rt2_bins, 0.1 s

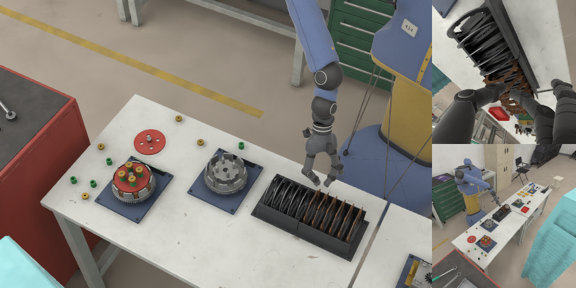R 821 82 171, 30 29 -91, -92 32 -21, 46, tips 0 -6 174, 15 103 172, -15 22 179. Base. Camera 1785 642 1749, -42 -45 -79, -71 71 -3

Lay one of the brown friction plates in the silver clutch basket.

0 133 127 124 127 128 129 178 128 128 128 128 128 128 128 128 128 128 128 128
